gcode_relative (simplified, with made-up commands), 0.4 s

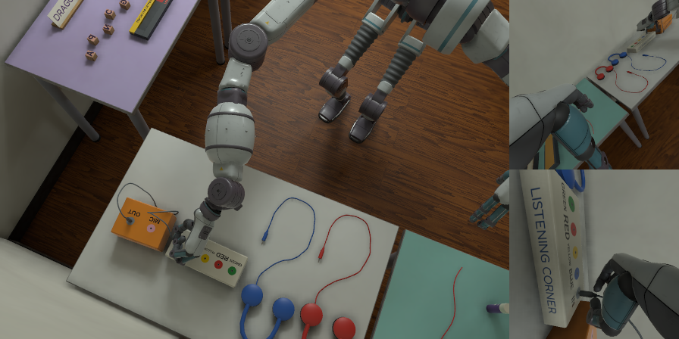R 1157 -98 842, 50 -62 -60, 81 57 9, 5, tips 24 40 133, 27 76 135, 9 54 91. L 532 553 1002, 0 0 -100, -100 0 0, 119, tips 21 13 152, 30 -130 154, 6 -130 154. Base. Camera 1167 222 2106, -26 -20 -94, -61 79 0

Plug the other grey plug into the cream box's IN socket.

T1 G91 G1 X0.0 Y0.0 Z0.0 A0.0 B0.0 C0.0 S0.0
T1 M100 (thumb) 0.1 6.4 -0.3
T1 M100 (index) 0.1 -7.7 0.2
T1 M100 (middle) 0.0 0.1 1.2
